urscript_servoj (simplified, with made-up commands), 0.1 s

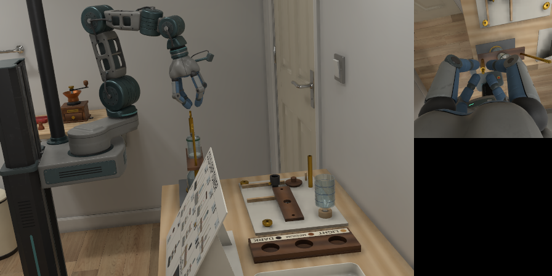R joints -41 79 -18 122 -6 65 120, 424 -50 317, 17 -7 -98, -87 -47 -11, 27, tips 0 -23 156, 23 0 156, 0 23 156, -22 0 156. Torso joints 579. Base. Camera 177 -1686 692, 16 94 -29, 98 -20 -8
servoj([-0.7139, 1.3714, -0.3070, 2.1343, -0.1106, 1.1360, 2.0982])
rq_move(212)
set_thumb([0.000, -0.023, 0.156])
set_index([0.023, 0.000, 0.156])
set_middle([0.000, 0.023, 0.156])
set_ring([-0.022, 0.000, 0.156])
set_torso([0.579])
set_base([0.000, 0.000, 0.0000])

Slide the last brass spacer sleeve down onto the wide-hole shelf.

servoj([-0.6702, 1.3512, -0.2597, 2.0929, -0.2001, 1.0478, 2.1542])
rq_move(231)
set_thumb([0.000, -0.018, 0.154])
set_index([0.015, 0.000, 0.153])
set_middle([0.000, 0.014, 0.153])
set_ring([-0.014, 0.000, 0.153])
set_base([0.000, 0.000, 0.0004])
